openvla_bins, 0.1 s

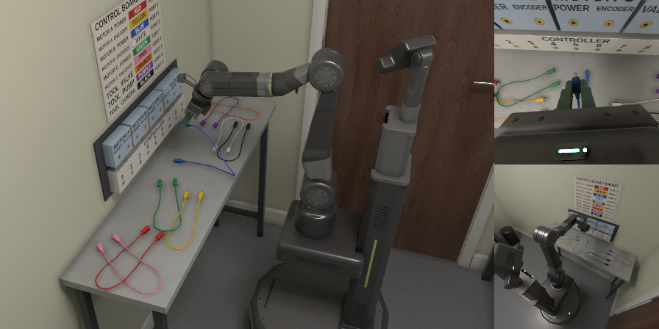R -215 -143 1801, -50 64 58, 17 -59 79, 13. Base. Camera 1177, 1 -80 -60

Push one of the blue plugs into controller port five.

117 141 139 127 135 130 1 128 128 128
